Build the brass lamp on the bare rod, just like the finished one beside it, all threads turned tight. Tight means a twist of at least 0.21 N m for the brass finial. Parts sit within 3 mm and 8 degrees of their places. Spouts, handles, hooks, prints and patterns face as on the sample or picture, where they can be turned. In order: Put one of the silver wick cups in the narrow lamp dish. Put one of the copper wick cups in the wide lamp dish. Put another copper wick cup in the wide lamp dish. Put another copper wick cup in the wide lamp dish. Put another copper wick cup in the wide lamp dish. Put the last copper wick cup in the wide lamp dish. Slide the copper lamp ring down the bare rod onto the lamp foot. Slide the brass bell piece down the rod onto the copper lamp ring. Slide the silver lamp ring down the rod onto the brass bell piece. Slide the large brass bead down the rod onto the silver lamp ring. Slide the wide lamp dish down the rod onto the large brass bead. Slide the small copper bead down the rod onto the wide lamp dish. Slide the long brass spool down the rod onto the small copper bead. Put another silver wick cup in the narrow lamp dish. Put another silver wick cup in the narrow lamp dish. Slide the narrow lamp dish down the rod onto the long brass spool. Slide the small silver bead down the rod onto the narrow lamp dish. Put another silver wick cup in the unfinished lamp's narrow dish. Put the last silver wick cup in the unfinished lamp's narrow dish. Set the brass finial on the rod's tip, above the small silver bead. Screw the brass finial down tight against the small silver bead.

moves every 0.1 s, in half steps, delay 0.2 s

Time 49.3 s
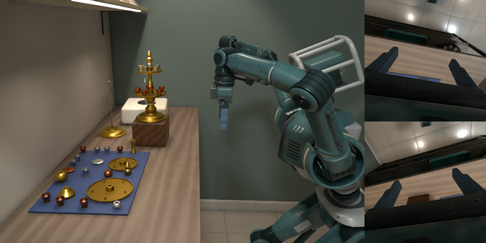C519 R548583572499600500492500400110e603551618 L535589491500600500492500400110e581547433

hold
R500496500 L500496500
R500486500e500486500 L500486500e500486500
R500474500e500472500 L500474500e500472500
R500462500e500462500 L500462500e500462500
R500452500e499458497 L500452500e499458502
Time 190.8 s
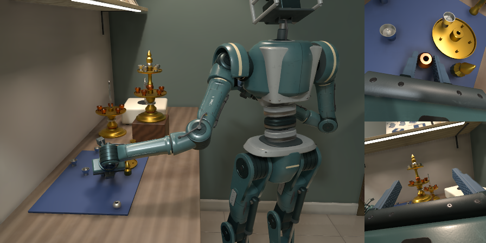C519 R554574615409463517518500598110e674621593 L429646511476567570595500532031e514597487

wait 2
L500488500
L498476504
L493462523500502500500
L484454545500504500500
L473454571500506500500
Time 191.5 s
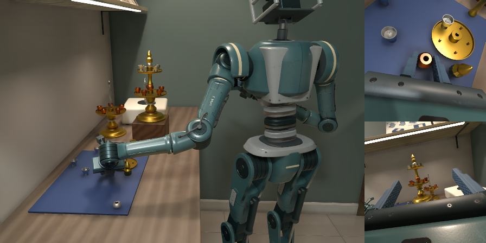C519 R554574615409463517518500598110e674621593 L428644512476567570595500532031e515596486

L468460590500506500500e466500519
L466464599500506500500e459502527
L466464599500506500500
L468466599500508500500
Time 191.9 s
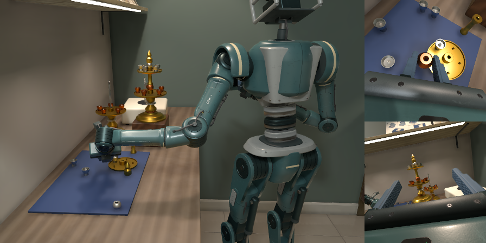C519 R554574615409463517519500598110e674621593 L423635526479567571596500528031e510595487

L468468599500508500500
L468468601502506501500
L469468602502506501500
L470468600500508500500
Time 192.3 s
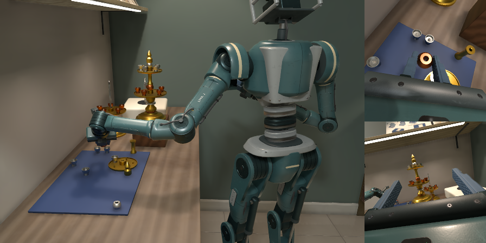C519 R554574615409463517519500598110e674621593 L415627550484567572597500522031e496592496

L470466600500508500500
L473462599500506500500
L475458598500506500500
L476452596502508501500e450466560
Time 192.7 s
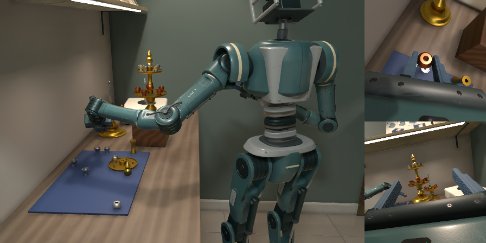C519 R554574615409463517519500598110e674621593 L410621570487567573598500517031e487588503

L478446592502508501500e454462561
L482438588500506500500
L485432580499504502500
L489428571499504502500
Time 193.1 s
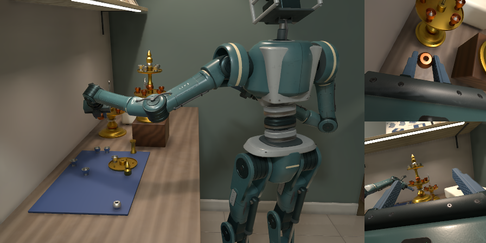C519 R554574615409463517519500598110e674621593 L405611591491567574599499512031e476581516

L494428562502504501500
L497428555
L498428553500502500500
L502424555500502500500
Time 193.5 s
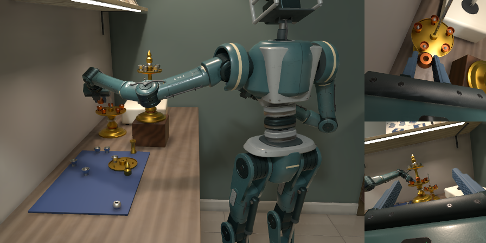C519 R554574615409463517519500598110e674621593 L402597607493567574600500509031e469570527

L506422559
L512424567502502501500
L517430576
L519452577
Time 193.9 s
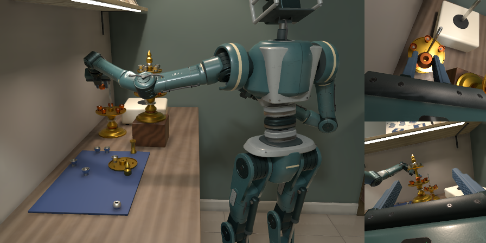C519 R554574615409463517519500598110e674621593 L403579620495567574600500507031e466564542

L516478567
L509502542
L502516516
L499514502
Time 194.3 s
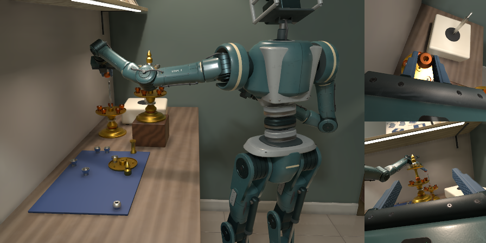C519 R554574615409463517519500598110e674621593 L406572634495567574600500507031e466561553

hold
hold
L501508498
L500518500
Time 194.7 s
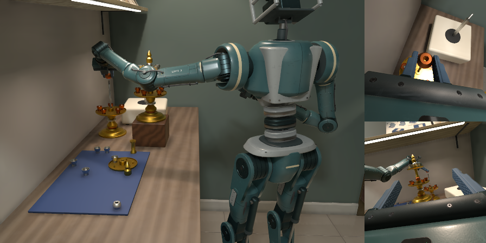C519 R554574615409463517518500598110e674621593 L406574636495567574600500507031e467562554

L500522500
L502518501
L500510500
hold
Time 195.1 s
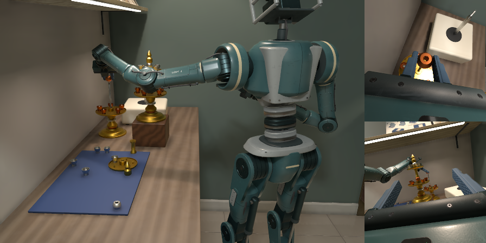C519 R554574615409463517518500598110e674621593 L406578636495567574600500507031e467563553

hold
hold
L502510501
L500518500
L501520498
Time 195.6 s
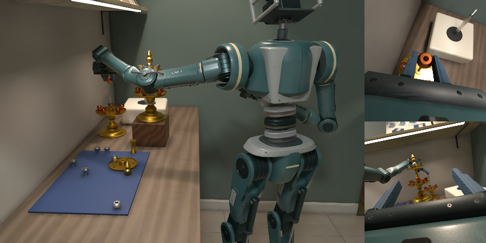C519 R554574615409463517518500598110e674621593 L406578636495567574600500507031e467564553

L500514500
hold
hold
hold
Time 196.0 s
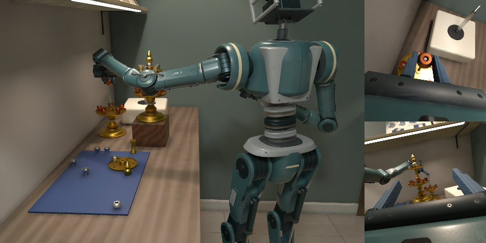C519 R554574615409463517518500598110e674621593 L406582636495567574600500507031e467566552

L501508498
L501520498
L500540500
L499558502e506526500
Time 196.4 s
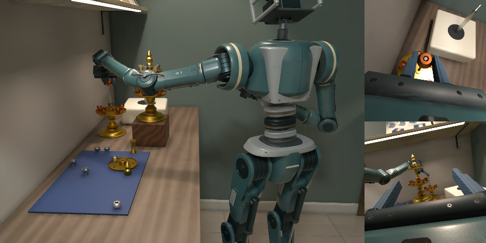C519 R554574615409463517518500598110e674621593 L406584636495567574600500507031e467566552

L500574500e510536502
L498582499e510534502
L500580500
L500568500
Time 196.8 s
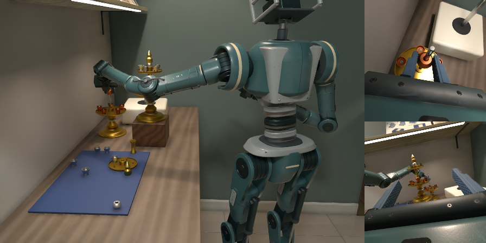C519 R554574615409463517518500598110e674621593 L406597636495567574600500507031e468571551

L501550498
L501534498
L500522500
L500516500
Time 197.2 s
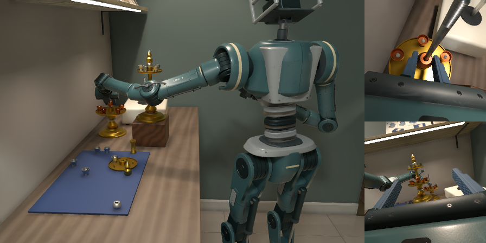C519 R554574615409463517518500598110e674621593 L406610636495567574600500507031e470576552

L500508500
hold
hold
L500504500498500499512
hold
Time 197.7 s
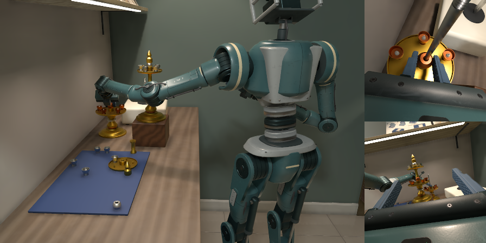C519 R554574615409463517518500598110e674621593 L406613636495566575600500507031e471577552

hold
L500498500
L500496500
L500490494
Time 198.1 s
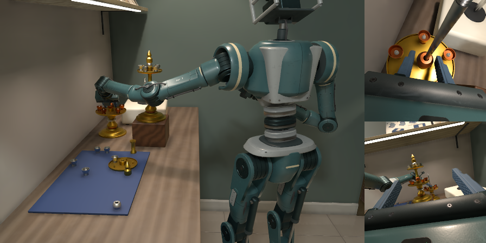C519 R554574615409463517518500598110e674621593 L406613636495567574600500507043e471577553

L500482483
L502470468
L503460456500500500494
L507458445
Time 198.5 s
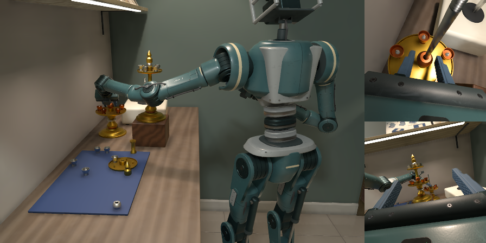C519 R554574615409463517518500598110e674621593 L406611634495567574600500507043e470577550

L514466439
L521476444
L527486450500498500500e507490425
L530494458
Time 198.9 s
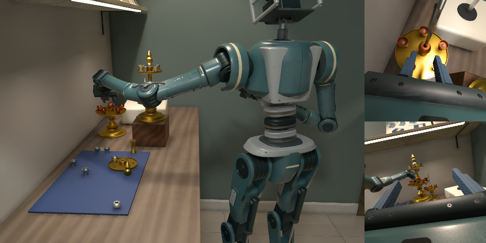C519 R554574615409463517518500598110e674621593 L409602621495567574600500507037e469574531

L530502458501498498500
L530508458501498498500
L532516453500498500500
L539526442500496500500
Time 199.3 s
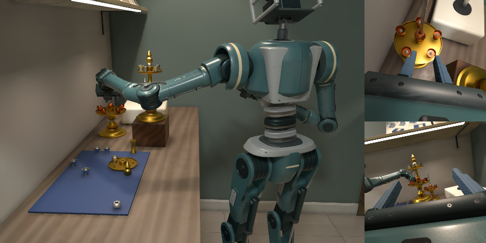C519 R554574615409463517518500598110e674621593 L414601613493567574600500509037e471573521

L545534432
L551538423500496500500
L555538419500494500500
L555540417498494499500
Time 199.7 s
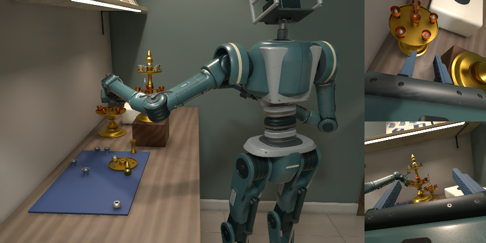C519 R554574615409463517518500598110e674621593 L422606601491567574599500511037e480581508

L555542419498496499500
L553550422501496498500
L550560430501496498500
L543566442500496500500
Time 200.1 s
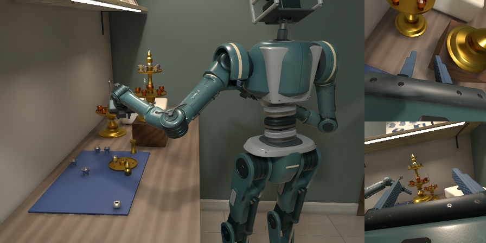C519 R554574615409463517518500598110e674621593 L434614583488567573599501516037e496591495

L533568455
L521566470e544524498
L510560485
L504546495
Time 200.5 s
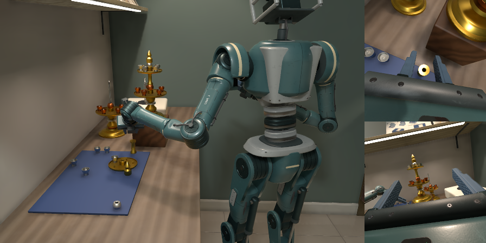C519 R554574615409463517518500598110e674621593 L443627570486567573598501519037e513597488

L500530500
L500516500
hold
hold
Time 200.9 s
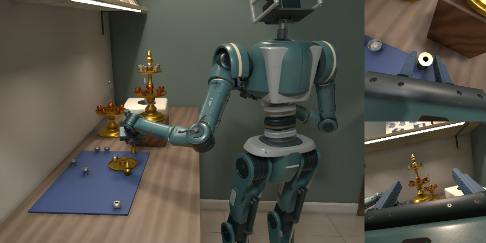C519 R554574615409463517518500598110e674621593 L444637568486567573598501518037e516601489

hold
L500504500
L500512500
L499520502
L499524502
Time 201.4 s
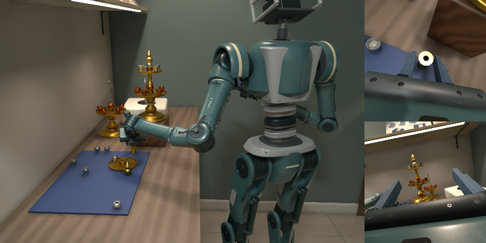C519 R554574615409463517518500598110e674621593 L444638568486567573598501518037e517601490

L500522500
L501516498
hold
hold
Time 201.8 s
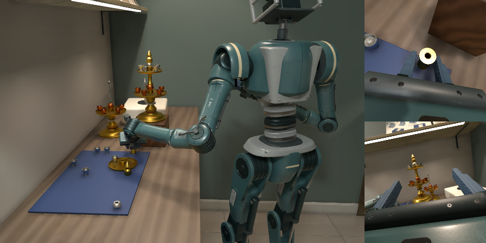C519 R554574615409463517518500598110e674621593 L444643568486567573598500518037e517603491

L499500502500498500472
hold
L500500500
hold
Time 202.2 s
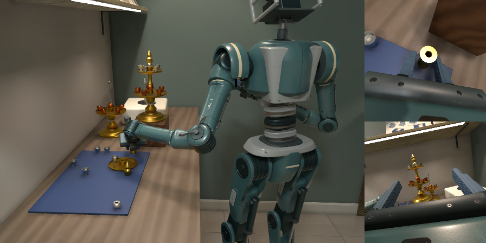C519 R554574615409463517518500598110e674621593 L444644568486567573598500519037e517603491

hold
hold
hold
hold
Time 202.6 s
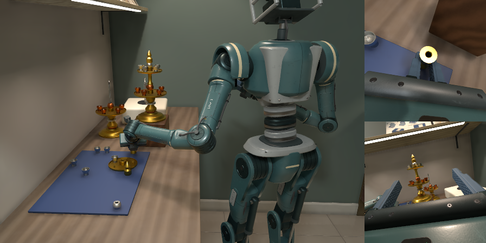C519 R554574615409463517518500598110e674621593 L444644568485567573598500519018e517603491

L500488500
L497474501
L485454511
L469440522
L453432537
L437428548
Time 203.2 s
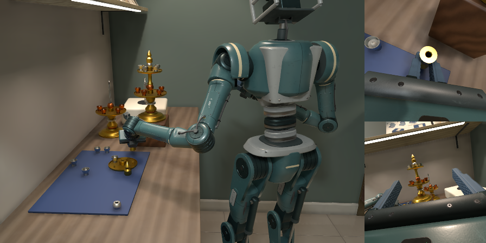C519 R554574615409463517518500598110e674621593 L443639569485567573598500519017e515601490

L431426554
L431428554
L433430555
L433432559500498500500
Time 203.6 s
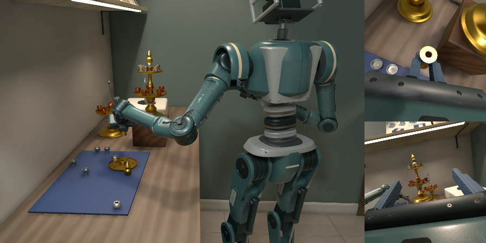C519 R554574615409463517519500598110e674621593 L431624578486567573598500519017e500595496

L434436566
L438440568
L444444564
L453452558
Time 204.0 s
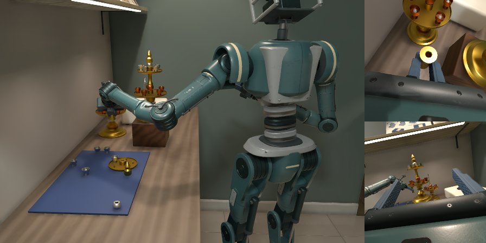C519 R554574615409463517519500598110e674621593 L416609592486567573598500519017e483585506

L460462551
L465468544
L470472537e477468545
L476472533e484484545
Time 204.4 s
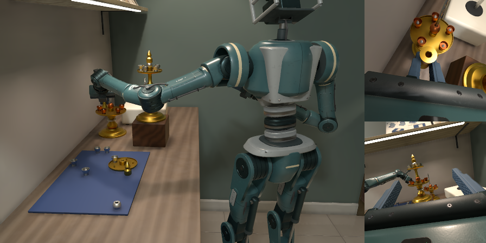C519 R554574615409463517519500598110e674621593 L406599604486567573598500520017e472572518

L479472535500498500500
L481468536
L484462539
L485454542
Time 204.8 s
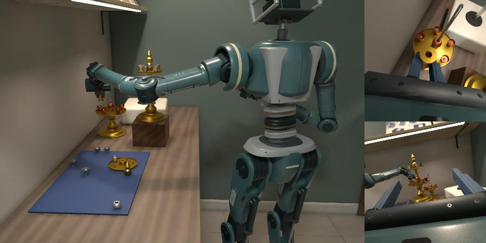C519 R554574615409463517519500598110e674621593 L400593612485567572598500520017e468567528

L491442548
L497430555
L507422561502498501500
L518420563
